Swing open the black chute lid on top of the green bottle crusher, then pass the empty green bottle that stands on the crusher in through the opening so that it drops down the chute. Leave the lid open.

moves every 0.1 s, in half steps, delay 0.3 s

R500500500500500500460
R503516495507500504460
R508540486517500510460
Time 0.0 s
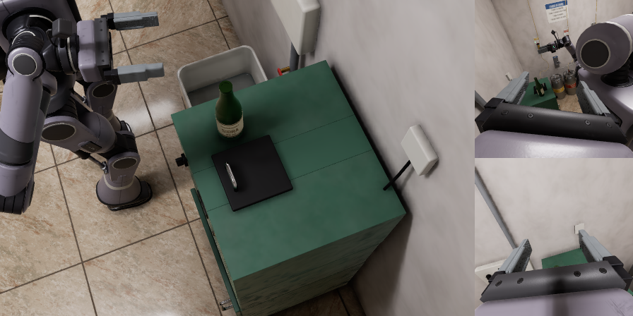C567 R455693384599507515515499401094e375744337 L412688510512507401408538492094e383749586

R514566478530500516500
R519590472540500522500
R524606465549502527460
R525614463551504531474e449540518
R523614462550506533500e459530517
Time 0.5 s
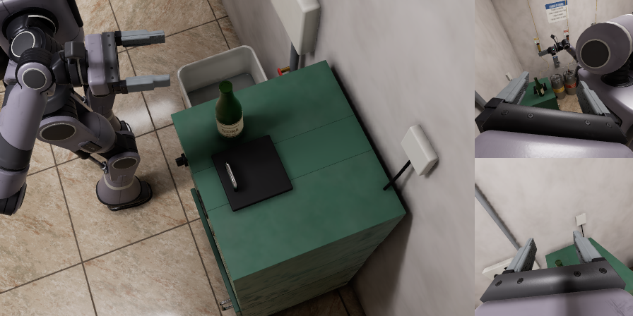C567 R458706380597515517514520403054e366750339 L412688510512507401408538492094e383749586

R523616462548508532500e466524517
R524616461548510532500e473516514
R525616463549512535500e483510508
R523616462548514536500e491502504
R523616462546516535500e497500501
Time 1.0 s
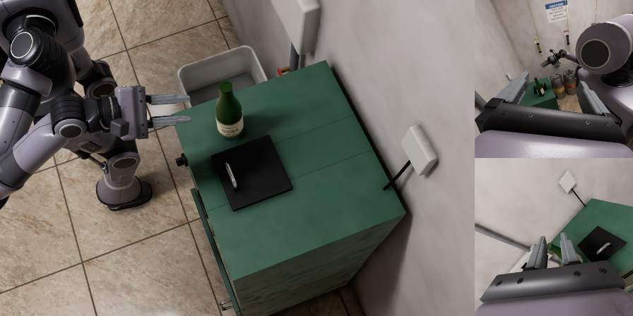C567 R464736371592532523497563422028e356757344 L412688510512507401408538492094e383749586

R521614461545518534500e508498498
R522610464542520535500e513496494
R520600468537518532500e517494492
R517584473531516526500e521496492
R512566477522514521500e520500494
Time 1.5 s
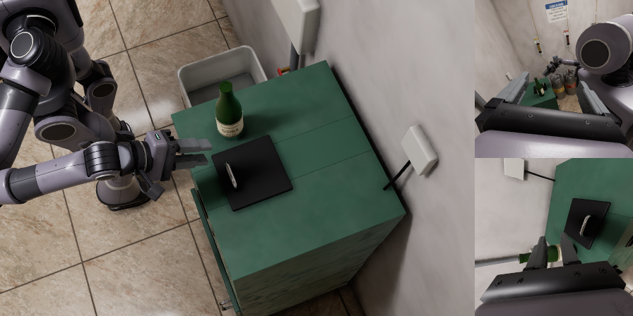C567 R470763362584547527468583454028e355758344 L412688510512507401408538492094e383749586

R509546485516510517500
R505528491510506511500
hold
hold
R500498500
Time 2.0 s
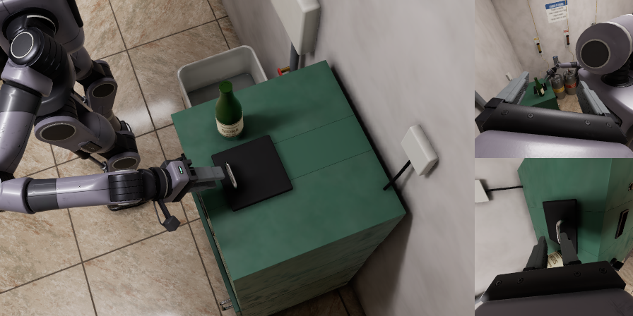C567 R474782356576557530447582479028e360757342 L412688510512507401408538492094e383749586

hold
R504504505
R511514513
R519524523500502500500
R527530528
R532530524498502499500
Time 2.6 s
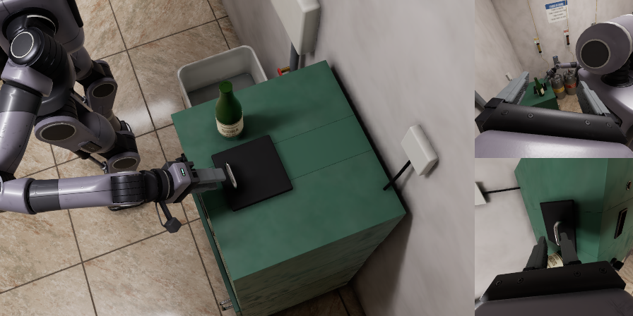C567 R474783357576557530446582479028e361757342 L412688510512507401408538492094e383749586

R533530518
R527524514e526502495
R520516510500500500479
R512510503
R506506501
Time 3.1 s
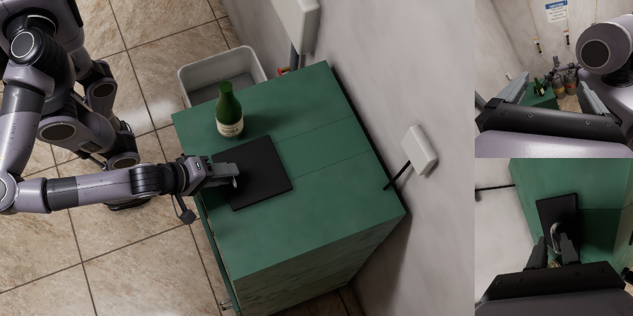C567 R481790363577557528446582479028e367755340 L412688510512507401408538492094e383749586

hold
hold
R502498501
hold
hold
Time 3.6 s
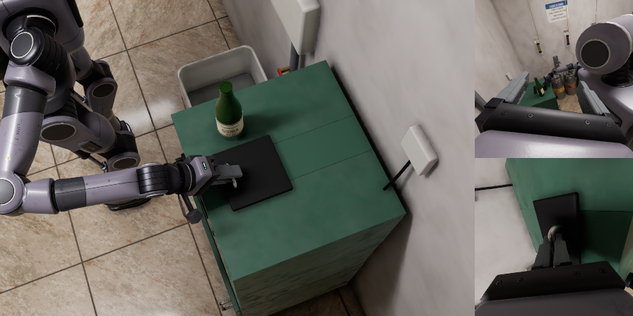C567 R484792363577558528446582480010e371755340 L412688510512507401408538492094e383749586

hold
R505486503495502504500
R510470503490504513500
R519454507483504520500
R526448511480506525500
R537446516478506529500
R542446519476506532500
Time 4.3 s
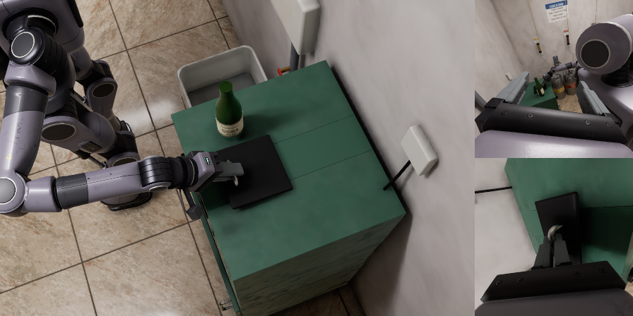C567 R485789364573564524440577479010e373753339 L412688510512507401408538492094e383749586

R550452521476504532500
R555458524476502532500
R559466526476502532500
R561474528476502532500
R562482529476500532500
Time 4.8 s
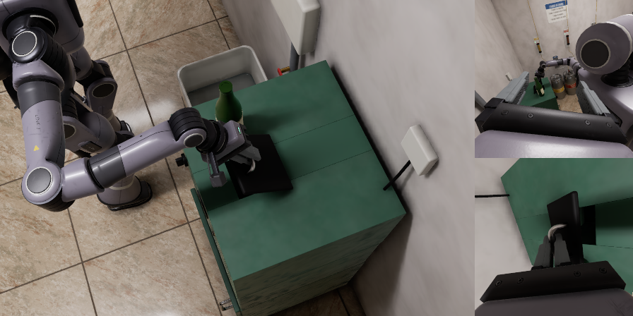C567 R496774367551586502418549471010e403741341 L412688510512507401408538492094e383749586

R564490530476500532500e612462582
R566498531474498531500
R563504531474498531500
R557510530477498530500
R549514527480496525500
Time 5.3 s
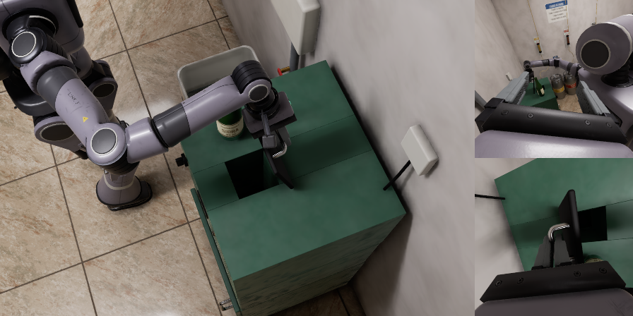C567 R513770372524595481407517467010e434732360 L412688510512507401408538492094e383749586

R538512523483496520500
R525510520487496513508
R514504516493496507500
R508500514
hold
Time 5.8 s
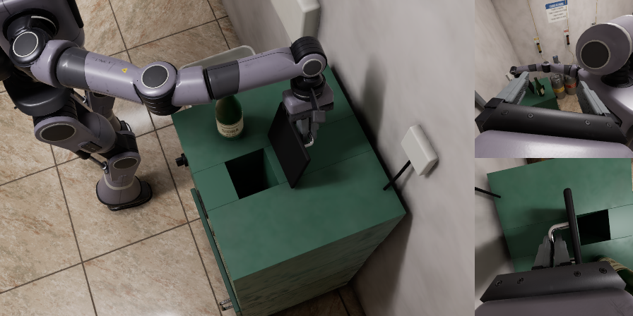C567 R524773376504594466406492467010e449730384 L412688510512507401408538492094e383749586

R502500501498498499500
hold
hold
hold
hold
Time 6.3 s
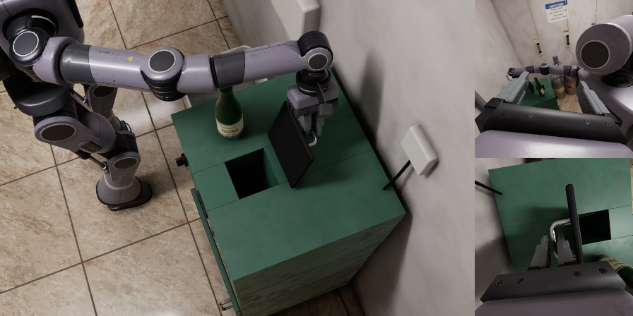C567 R525774378503593464407490465018e452730392 L412688510512507401408538492094e383749586

R500472512
R498444522501498498500
R492430528501488494500
R484434526502478489500
R475446518499472486500
R467458515498468485500
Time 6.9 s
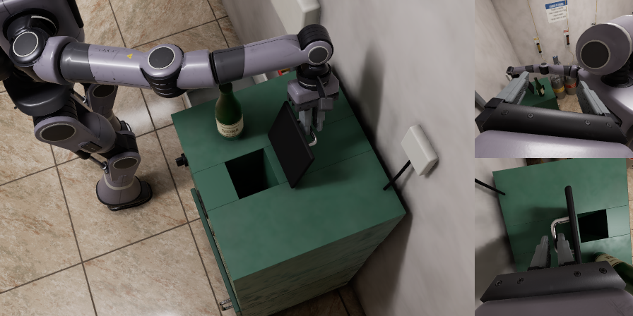C567 R525766381505593464407491464018e451726391 L412688510512507401408538492094e384749586

R460464516497464482540
R451466515496458479540
R441466513492454474540
R433464513489450472540
R432462515484448472532
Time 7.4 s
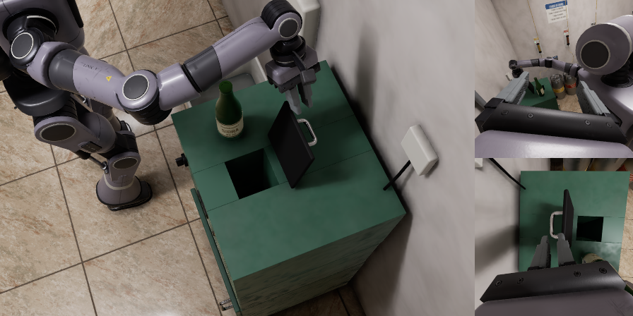C567 R517754386528590467421503439018e439724368 L412688510512507401408538492094e384749586

R430464516481450470500
R427466516479452469500
R424470517478456470500
R423478519479462473500
R433490518484472481500
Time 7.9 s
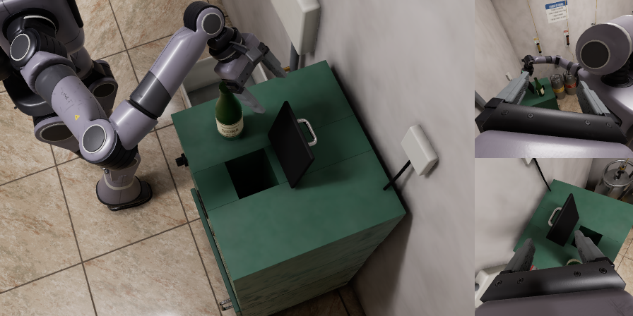C567 R499745390563574477457509410079e421732349 L412688510512507401408538492094e384749586

R448500515488482488500
R469502509494492494500
R488502504497496498500
hold
hold
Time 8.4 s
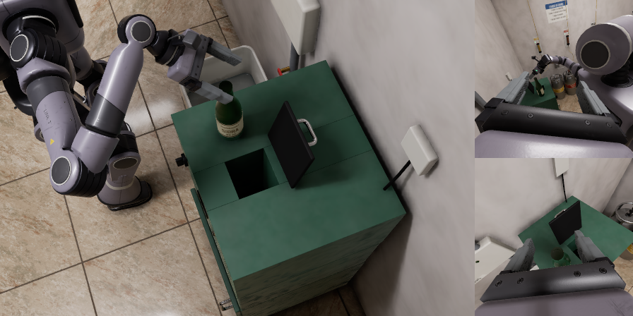C567 R482741394580558486482501402079e409739343 L412688510512507401408538492094e384749586

R500504500
R503520499
R508538498500502500500
R512554496
R515562495
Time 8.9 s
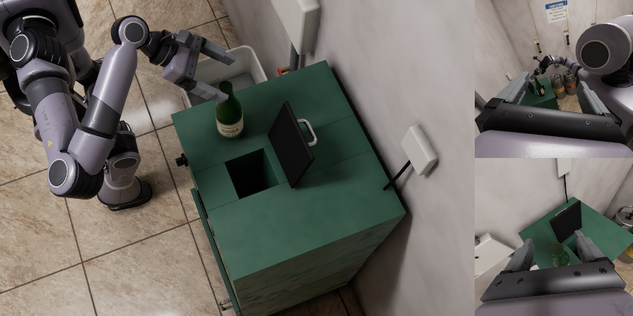C567 R481742394581557486483500401079e409740343 L412688510512507401408538492094e383749586

R514558497
R511548497
R507534500
R504524500500500500460
R503512499500500500460
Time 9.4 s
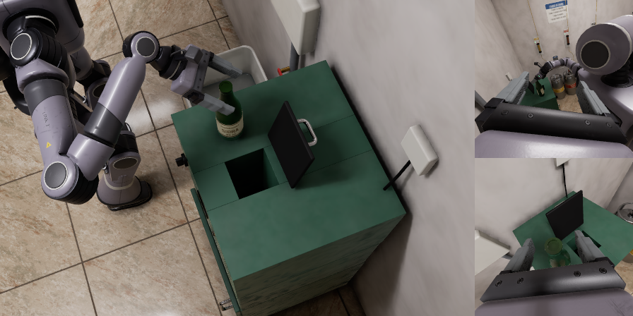C567 R485756393581557486482500402079e405742341 L412688510512507401408538492094e383749586

R501506498500500500460
R501502498500500500460
R500500500500500500460
hold
hold
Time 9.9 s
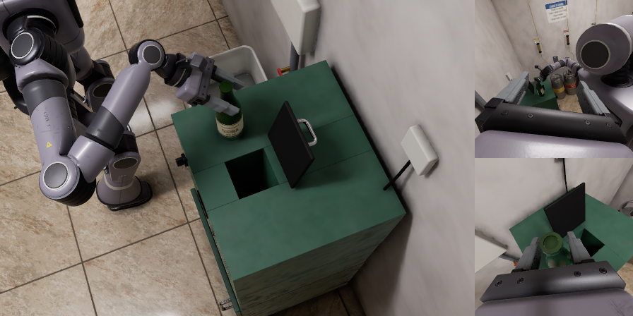C567 R485760393581557486482500402040e405742341 L412688510512507401408538492094e383749586

hold
hold
hold
R502482497500502500500
R505468489500504500500
R513468471500508500500
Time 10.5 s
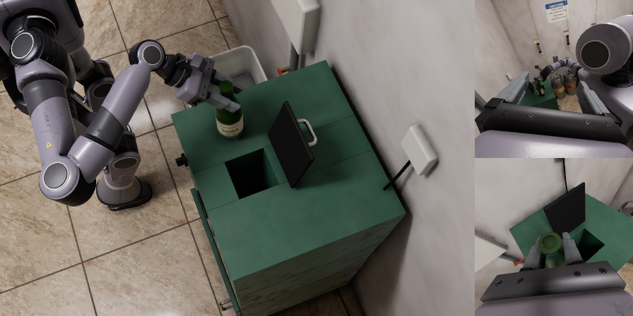C567 R485760393581557486482500402035e405742341 L412688510512507401408538492094e383749586

R522480448500512500500
R533490426500516500500
R538494415500520500500
R537496417500518500500
R533496426501514498500
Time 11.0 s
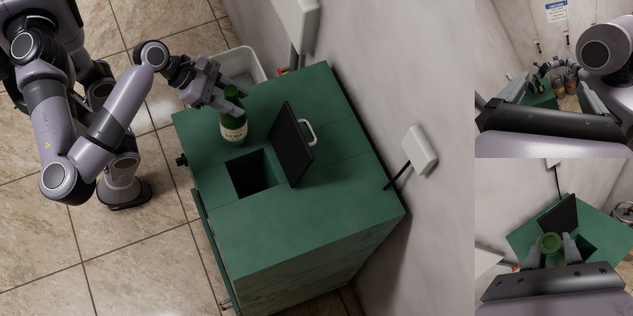C567 R489755385579558480476500403035e405742341 L412688510512507401408538492094e384749586

R524498442501510498500
R518498459500508500500e497506501
R510496480e503506502
hold
hold
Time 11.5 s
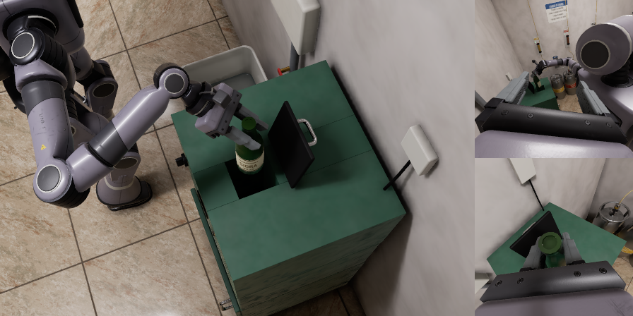C567 R497754366576558470463501407035e402743340 L412688510512507401408538492094e383749586

hold
R500500500
hold
R500510500
R500528500
R501550498
R501566498
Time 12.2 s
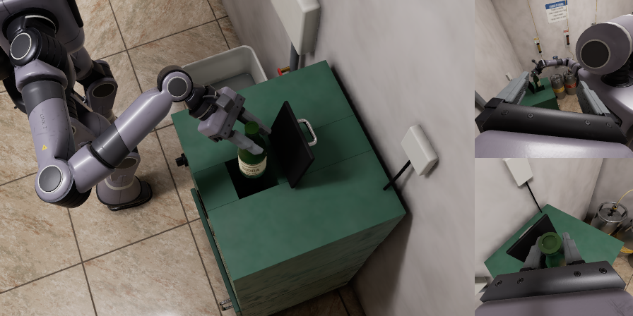C567 R498754365576558469462501407035e402743340 L412688510512507401408538492094e383749586

R498580499
R497586501
R499584502
R499576502
R499562502e505504503
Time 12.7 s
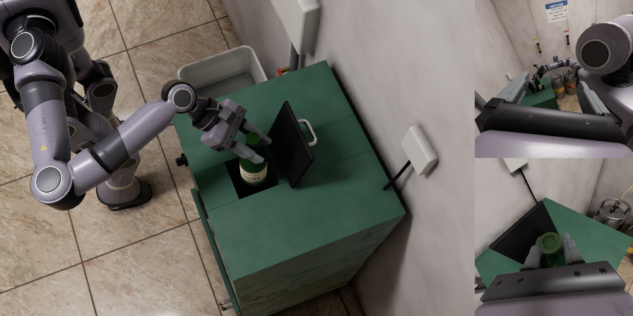C567 R499770364576558469462501408035e399744340 L412688510512507401408538492094e383749586

R499548502
R500530500500500500525
R498516499
hold
hold
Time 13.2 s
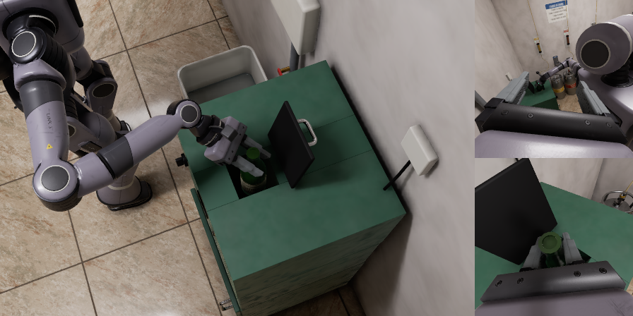C567 R499786365576558469462501408035e400744340 L412688510512507401408538492094e383749586

hold
hold
hold
hold
hold
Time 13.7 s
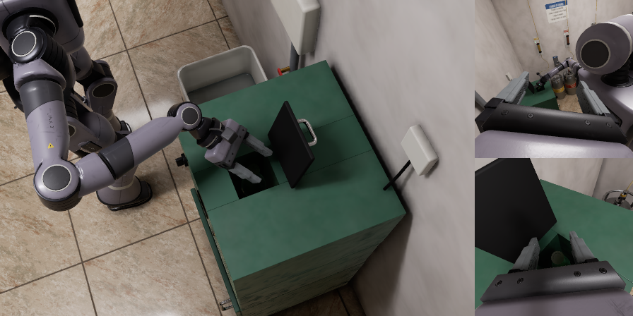C567 R498788365576558469462501408060e400744340 L412688510512507401408538492094e383749586

hold
hold
R499482502500500500534
R496458502
R491434504
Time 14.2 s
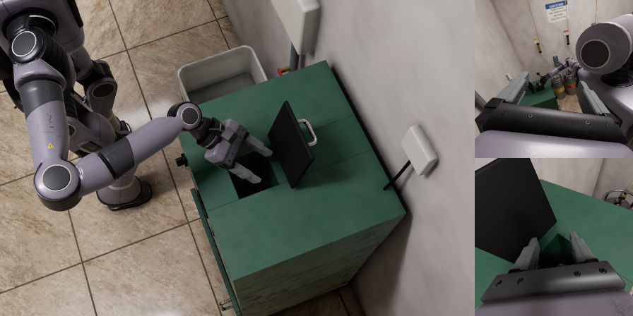C567 R498788365576558469462501408060e400744340 L412688510512507401408538492094e383749586

R485420505
R478410510
R468408514
R463414515e496510500
R463426515
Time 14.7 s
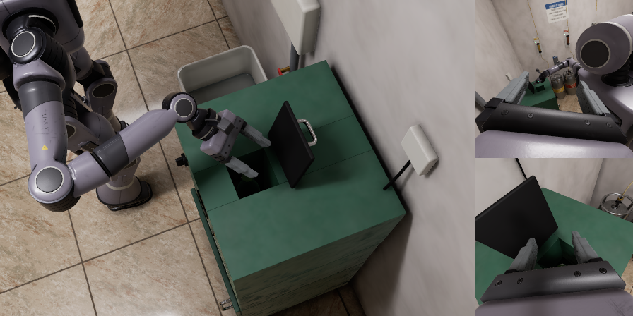C567 R496774365576558469462501408093e397745339 L412688510512507401408538492094e383749586

R469444512
R475458510
R480470509502502501500
R485478505
R493488503500500500500
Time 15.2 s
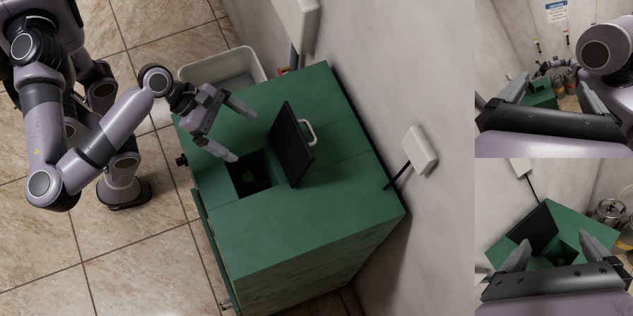C567 R488756369576558469462501407094e397746339 L412688510512507401408538492094e384749586

R497496501
hold
hold
hold
hold
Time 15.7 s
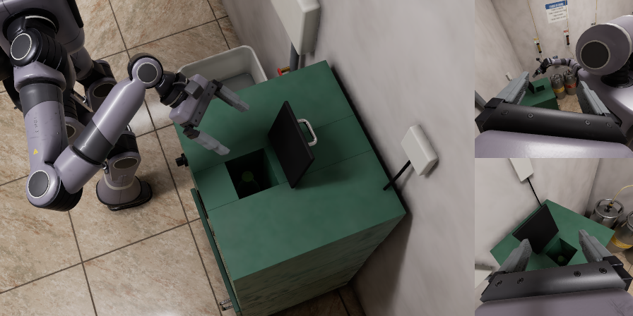C567 R485751370575558469462501408094e397746339 L412688510512507401408538492094e384749586

hold
hold
hold
hold
hold
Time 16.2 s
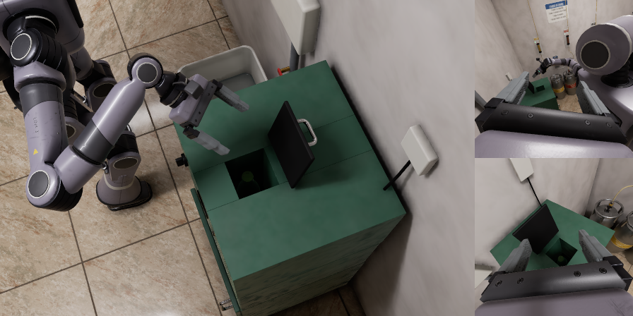C567 R485751370575558469462501408094e397746339 L412688510512507401408538492094e384749586

hold
hold
hold
hold
hold
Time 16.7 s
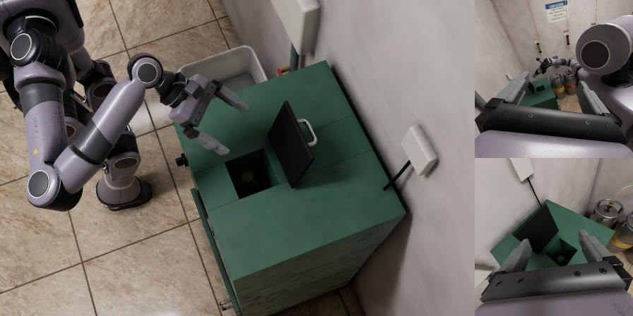C567 R485751370575558469462501408094e397746339 L412688510512507401408538492094e384749586

done
